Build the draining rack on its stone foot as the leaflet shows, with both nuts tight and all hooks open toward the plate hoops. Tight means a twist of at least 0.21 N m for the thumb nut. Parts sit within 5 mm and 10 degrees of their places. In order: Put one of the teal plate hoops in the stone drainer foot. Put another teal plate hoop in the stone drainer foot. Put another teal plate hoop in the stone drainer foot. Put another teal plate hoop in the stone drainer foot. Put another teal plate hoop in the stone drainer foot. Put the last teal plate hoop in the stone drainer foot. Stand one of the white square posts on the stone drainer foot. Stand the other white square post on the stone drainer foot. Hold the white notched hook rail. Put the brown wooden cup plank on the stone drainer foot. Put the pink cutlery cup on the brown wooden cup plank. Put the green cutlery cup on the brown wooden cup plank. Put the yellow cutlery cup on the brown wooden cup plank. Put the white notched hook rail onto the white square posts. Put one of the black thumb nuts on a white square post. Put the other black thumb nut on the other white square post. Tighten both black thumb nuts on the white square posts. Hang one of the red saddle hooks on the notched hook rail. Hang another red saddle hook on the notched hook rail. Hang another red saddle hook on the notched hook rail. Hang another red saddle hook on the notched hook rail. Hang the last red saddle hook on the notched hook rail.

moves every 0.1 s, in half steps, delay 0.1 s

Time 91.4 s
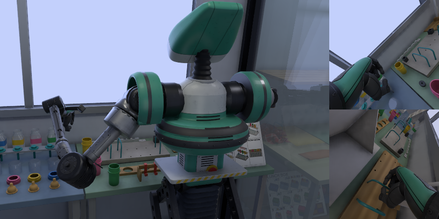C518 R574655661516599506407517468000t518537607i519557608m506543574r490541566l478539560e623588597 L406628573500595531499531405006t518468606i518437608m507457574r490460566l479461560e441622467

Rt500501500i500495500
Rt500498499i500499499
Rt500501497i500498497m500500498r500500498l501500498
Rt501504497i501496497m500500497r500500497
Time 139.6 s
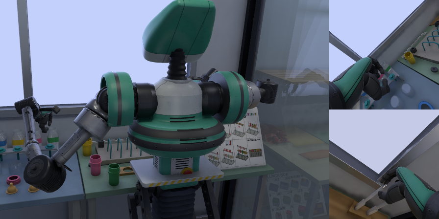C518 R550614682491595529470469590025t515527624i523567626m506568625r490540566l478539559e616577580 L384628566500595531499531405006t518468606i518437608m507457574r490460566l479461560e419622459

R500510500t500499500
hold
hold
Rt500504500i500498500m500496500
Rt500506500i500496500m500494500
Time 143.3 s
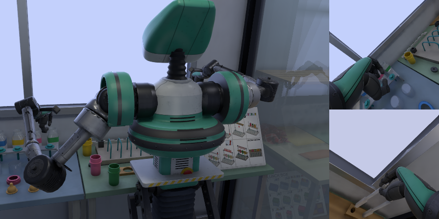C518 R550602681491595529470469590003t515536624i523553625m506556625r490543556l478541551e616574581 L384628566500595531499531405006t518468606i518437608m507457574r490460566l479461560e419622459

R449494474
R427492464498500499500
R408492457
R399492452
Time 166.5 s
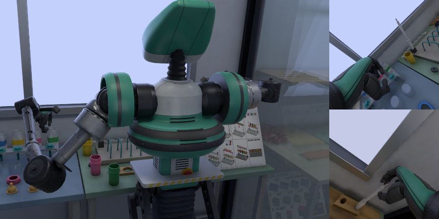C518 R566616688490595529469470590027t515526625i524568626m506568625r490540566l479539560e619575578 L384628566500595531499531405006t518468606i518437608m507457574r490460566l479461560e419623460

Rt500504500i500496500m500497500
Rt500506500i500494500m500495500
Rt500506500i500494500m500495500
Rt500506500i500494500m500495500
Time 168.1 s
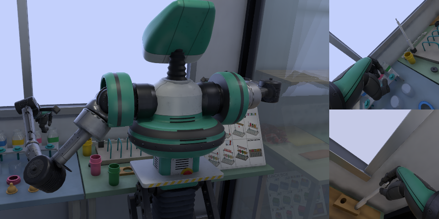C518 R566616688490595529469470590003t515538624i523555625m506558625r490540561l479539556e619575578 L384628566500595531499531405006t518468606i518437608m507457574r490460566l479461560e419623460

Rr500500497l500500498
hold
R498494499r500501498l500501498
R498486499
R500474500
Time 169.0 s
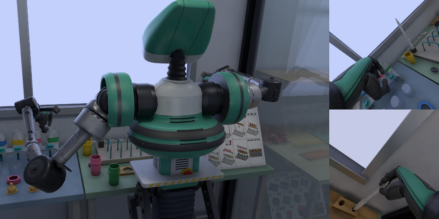C518 R566606688490595529469470590003t515539624i524555626m506558625r490541557l478541552e619573578 L384628566500595531499531405006t518468606i518437608m507457574r490460566l479461560e419623460

R500470500
R500484500
hold
hold
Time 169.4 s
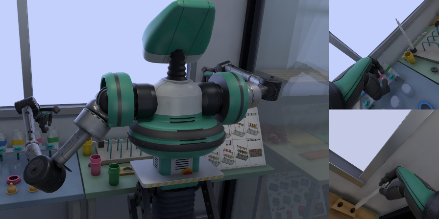C518 R566602688490595529469470590003t515538624i524555625m506558625r490542556l478542551e618572578 L384628566500595531499531405006t518468606i518437608m507457574r490460566l479461560e419623460

hold
R488498493
R472494482
R447490467498500499500
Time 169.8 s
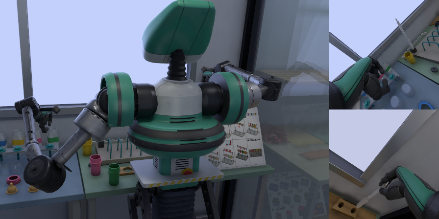C518 R563602686490595529469470590003t514538624i524555625m506558625r490542556l478542551e619572578 L384628566500595531499531405006t518468606i518437608m507457574r490460566l479461560e419623460

R424488453e497490503
R405486444498498499500e495488505
R399484438
R395484435498498499500
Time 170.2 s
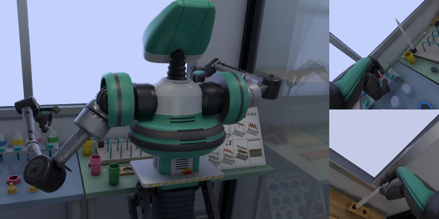C518 R548600676491596528468471590003t514538624i524554625m506558625r490542556l478542551e618571579 L384628566500595531499531405006t518468606i518437608m507457574r490460566l479461560e419623459

R395484435
R397484437498498499500
R395484437e460488533
R395484437496498501500e451484536
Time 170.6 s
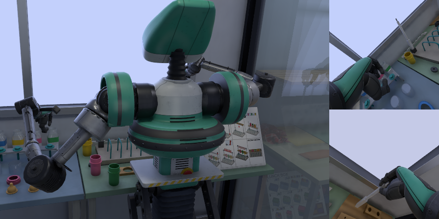C518 R523596660490596527467472590003t514538624i524554625m506558625r490542556l478542551e610569585 L384628566500595531499531405006t518468606i518437608m507457574r490460566l479461560e419623459

R399484438e445484537
R409492445498498499500
R426502453
R453514469498498499500
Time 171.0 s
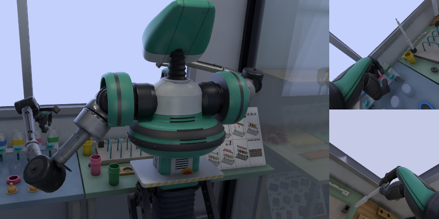C518 R504595648490596525466473590003t515538624i524554625m506558625r490542556l478542551e599567592 L383628566500595531499531405006t518468606i518437608m507457574r490460566l479461560e419622459

R476522483
R489522493
R499516498
R500508500
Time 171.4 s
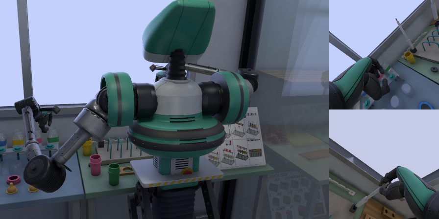C518 R501599646490597524466474590003t514538624i524554625m506558625r490542556l478542551e597569593 L384628566500595531499531405006t518468606i518437608m507457574r490460566l479461560e419622459

hold
R500498500
hold
hold
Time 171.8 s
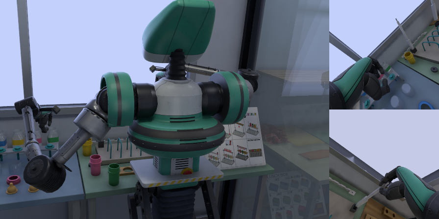C518 R501599646490597524466474590003t514538624i524554625m506558625r490542556l478542551e597569593 L384628566500595531499531405006t518468606i518437608m507457574r490460566l479461560e419622459

hold
hold
hold
hold
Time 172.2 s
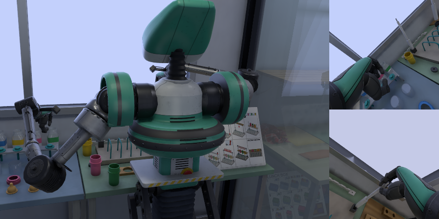C518 R501599646490597524466474590003t514538624i524554625m506558625r490542556l478542551e597569593 L384628566500595531499531405006t518468606i518437608m507457574r490460566l479461560e419622459

R501502496
R500504492
R500506492
R500504494
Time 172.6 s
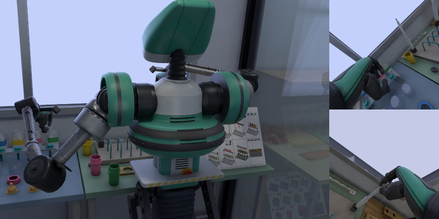C518 R501600645490597524466474590003t514538624i524554625m506558625r490542556l478542551e597570593 L384628566500595531499531405006t518468606i518437608m507457574r490460566l479461560e419622459

R499502496
hold
hold
hold
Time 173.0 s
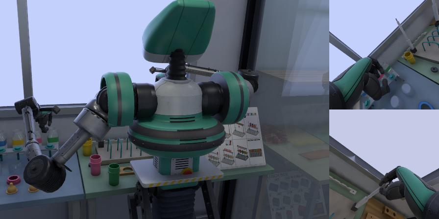C518 R501601644490597524466474590003t514538624i524554625m506558625r490542556l478542551e597570593 L384628566500595531499531405006t518468606i518437608m507457574r490460566l479461560e419622459

hold
hold
hold
hold
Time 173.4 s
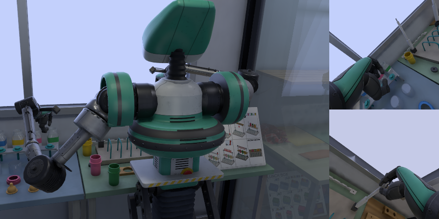C518 R500601644490597524466474590003t514538624i524554625m506558625r490542556l478542551e597570593 L384628566500595531499531405006t518468606i518437608m507457574r490460566l479461560e419622459

hold
R500504500
R498508499
R498510501
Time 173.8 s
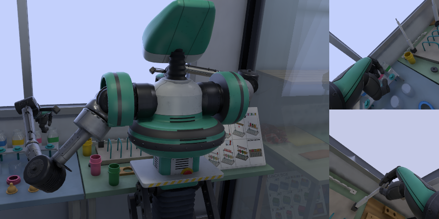C518 R500601644490597524466474590003t514538624i524554625m506558625r490542556l478542551e597570593 L384628566500595531499531405006t518468606i518437608m507457574r490460566l479461560e419622459

R499510502t502512496i498493497r500501500
R501510502
R501510502
R502508501
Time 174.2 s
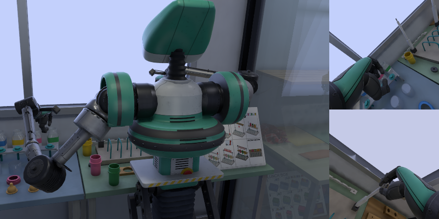C518 R500604645490597524466474590002t515538624i524554625m506558625r490543556l478542551e597571593 L384628566500595531499531405006t518468606i518437608m507457574r490460566l479461560e419622459

R501508498
R501510498
hold
hold
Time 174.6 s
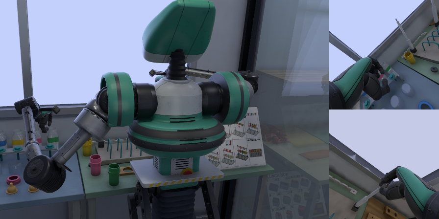C518 R500604644490596525466473590002t514539624i524554625m506558625r490543556l478542551e597571593 L384628565500595531499531405006t518468606i518437608m507457574r490460566l479461560e419622459

R500504500
R500500500
R499492502
R499486502
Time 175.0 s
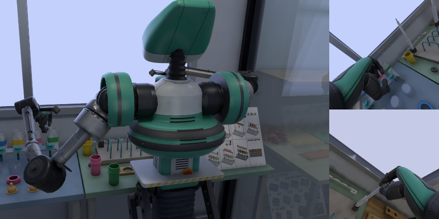C518 R500603645490597524466474590002t514539624i524554625m506558625r490543556l478542551e597571593 L384628566500595531499531405006t518468606i518437608m507457574r490460566l479461560e419623459

R500484500e500486500
R501486498
hold
hold
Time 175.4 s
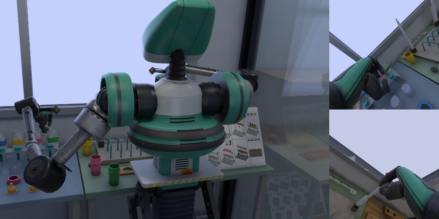C518 R500601644490597524466474590002t514539624i524554625m506558625r490543556l478542551e597569593 L384628566500595531499531405006t518468606i518437608m507457574r490460566l479461560e419623460

hold
hold
hold
hold
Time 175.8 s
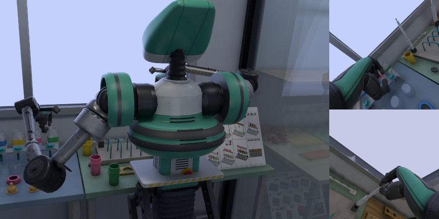C518 R500601645490597524466474590002t514539624i524554625m506558625r490543556l478542551e597569593 L384628566500595531499531405006t518468606i518437608m507457574r490460566l479461560e419623460

hold
hold
R501498502498500499500
R501498504494500498500
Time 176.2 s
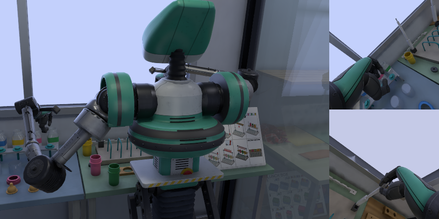C518 R500601645490597524466474590002t514539624i524554625m506558625r490543556l478542551e597569593 L384628566500595531499531405006t518468606i518437608m507457574r490460566l479461560e419623460

R500498506494502498500
R501498504494502498500
hold
hold
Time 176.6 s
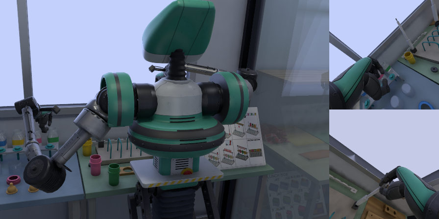C518 R500601646492598520466479592002t514539624i524554625m506558625r490543556l478542551e596569594 L384628566500595531499531405006t518468606i518437608m507457574r490460566l479461560e419623460

hold
hold
hold
hold
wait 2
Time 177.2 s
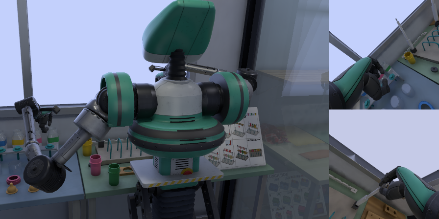C518 R500601646492598520466479592002t514539624i524554625m506558625r490543556l478542551e596569594 L384628566500595531499531405006t518468606i518437608m507457574r490460566l479461560e419623459

R503502497
R503506495
R503510497
R502510499
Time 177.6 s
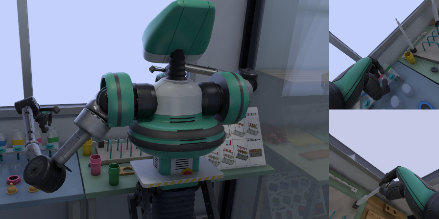C518 R501602645492598520466479592002t514539624i524554625m506558625r490543556l478542551e596569593 L384628566500595531499531405006t518468606i518437608m507457574r490460566l479461560e419623460

R502510501
R501508502
R499508502
R500506500
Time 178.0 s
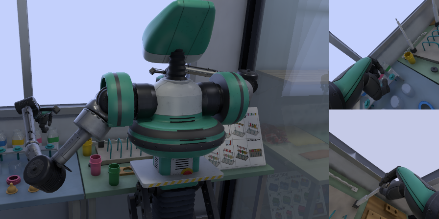C518 R501604645492598520466479592002t514539624i524554625m506558625r490543556l478542551e597570593 L384628566500595531499531405006t518468606i518437608m507457574r490460566l479461560e419623460

R501504498
hold
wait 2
R500502500
R498508499499500498500
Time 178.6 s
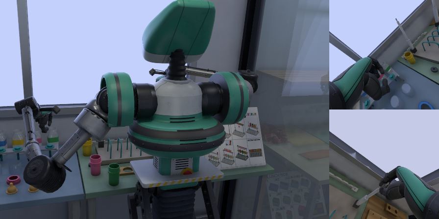C518 R501605645492598520466479592002t514539624i524554625m506558625r490543556l478542551e597570593 L384628566500595531499531405006t518468606i518437608m507457574r490460566l479461560e419623460

R498514501
R498520501
R498524499
R498524499
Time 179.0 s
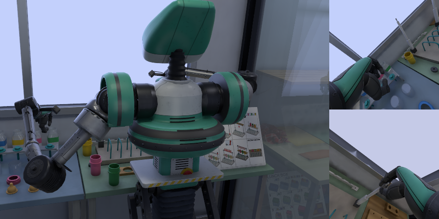C518 R501609645493598519466480592002t514539624i524554625m506558625r490543556l478542551e596572594 L384628566500595531499531405006t518468606i518437608m507457574r490460566l479461560e419623459

R498518499
R500512500
hold
hold
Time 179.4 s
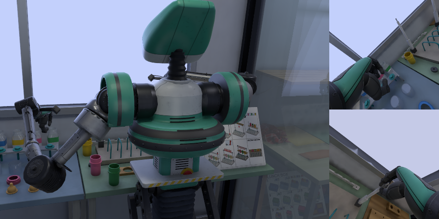C518 R500612645493598519466479592002t514539624i524554625m506558625r490543556l478542551e596573594 L384628566500595531499531405006t518468606i518437608m507457574r490460566l479461560e419623460

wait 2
Rt501506498i499497499m500496499
Rt500499500i500499500m500499500
Ri500501500m500501500
R500502500t500499500i500502500m500502500
Rt500499500i500503500m500503500
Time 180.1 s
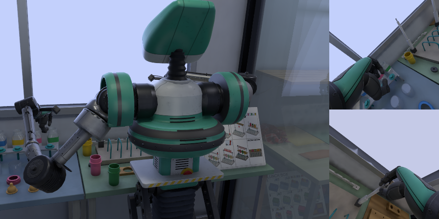C518 R501612645493598519466479592006t514537624i524556625m505559625r490543556l478542551e596573594 L384628566500595531499531405006t518468606i518437608m507457574r490460566l479461560e419623459

Rt500497500i500503500m500503500
Rt501491500i500510500m500509500r500498503l501498502
Rt501488500i500513500m500511500r500497504l500499503
Rm501507500r500498506l501498506
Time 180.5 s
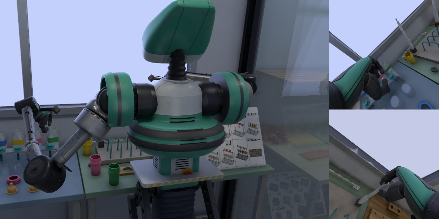C518 R500612645493598519466480592023t515529624i524565625m506568625r490541559l478541553e596573594 L384628566500595531499531405006t518468606i518437608m507457574r490460566l479461560e419623460

Rl500499504
Rt500498500
Rr500500502l500500502
Rr500500502
Rr500500502
Rr500500502l500500501
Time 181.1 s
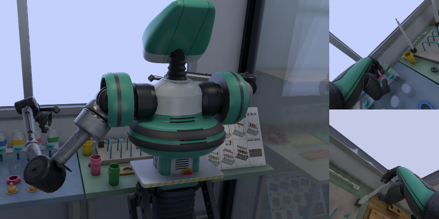C518 R500612645493598519466480592032t515524624i524570625m506570625r490540565l478540558e596573594 L384628566500595531499531405006t518468606i518437608m507457574r490460566l479461560e419623460

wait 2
R500490500l501500501
R500480500
R496464499
R488456499t500503500i500497500m500497500e491476504
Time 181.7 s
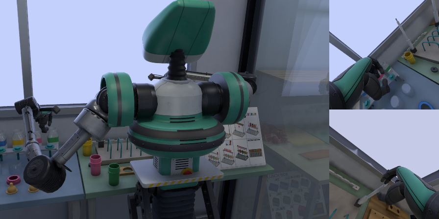C518 R500610645493598519466479592032t515524624i524570625m506570625r490540566l479540559e596573594 L384628566500595531499531405006t518468606i518437608m507457574r490460566l479461560e419623460

R468460497i500499500m500499500
R443474497502500501500t501507498i499497499m500497499r500500498l500500499
R415498494504500501500t500501500i500499500m500499500r499500500l500499500
R396512493504502501500t500504500i500498500m500498500r500500499
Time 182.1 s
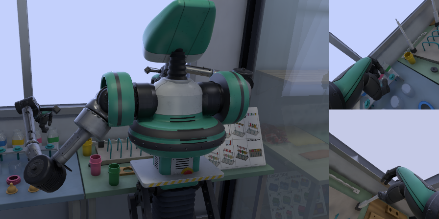C518 R494603645493598520466479592026t515527624i524568625m506568625r490540566l479540559e589569596 L384628565500595531499531405006t518468606i518437608m507457574r490460566l479461560e419622459

R388520493504502501500t500507498i500496499m500496499r500501498l500500498e395504520
R386524492506502502500t500499500i499500500m500499500r500500501l501500500e389504512
R387524490506502502500i500500501l500500501e394508502
R391528491505502503500m500501501e396512495
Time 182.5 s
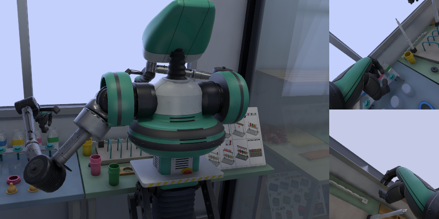C518 R468607643492597523468476592020t515531623i523566625m506566624r490540565l479539559e562570600 L384628566500595531499531405006t518468606i518437608m507457574r490460566l479461560e419622459

R405538493505500503500
R422550496
R451568499504500501500
R477584502
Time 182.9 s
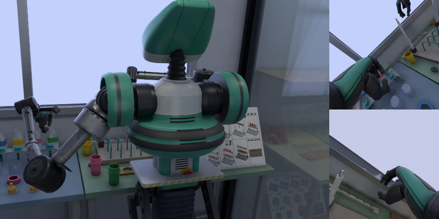C518 R449616641491597525468474591024t515528624i524566626m506566625r490540566l478539560e545576597 L383628566500595531499531405006t518468606i518437608m507457574r490460566l479461560e419622459

R493594504e486540492
R498598506e490540491
R499600504e489544489
R499598504e487546486
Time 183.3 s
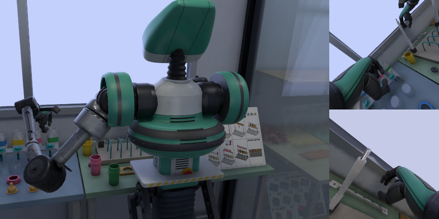C518 R447636643492596525468473591024t515528624i524566626m506566625r490540566l478539560e542585594 L384628566500595531499531405006t518468606i518437608m507457574r490460566l479461560e419622459

R499590504e485544486
R501580504e486540484
R499568504e484534483
R498558506e483526485
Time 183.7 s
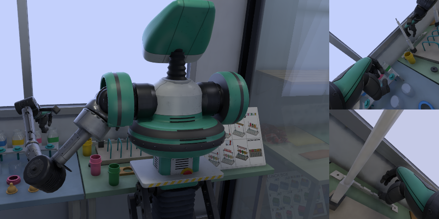C518 R446655644491596525468473591024t515528624i524566626m506566625r490540566l478539560e539593591 L384628566500595531499531405006t518468606i518437608m507457574r490460566l479461560e419622459

R498550506e483524485
R498538506
R499526504
R501518502
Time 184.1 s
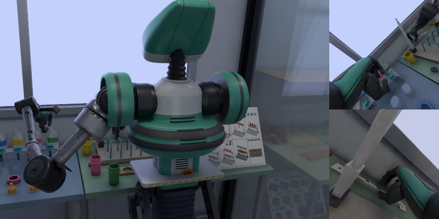C518 R446665645491596525468473591024t515528624i524566626m506566625r490540566l478539560e536597588 L384628566500595531499531405006t518468606i518437608m507457574r490460566l479461560e419622459

R499508502
hold
hold
R502498501
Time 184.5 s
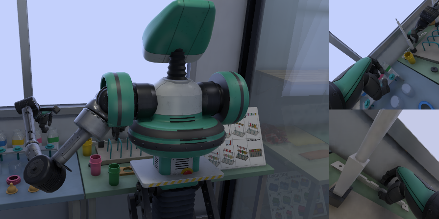C518 R446666645491596526468473591024t515528624i524566626m506566625r490540566l478539560e535598587 L384628566500595531499531405006t518468606i518437608m507457574r490460566l479461560e419622459

hold
hold
R499502504e502512494
R500506508499500502500e500518492
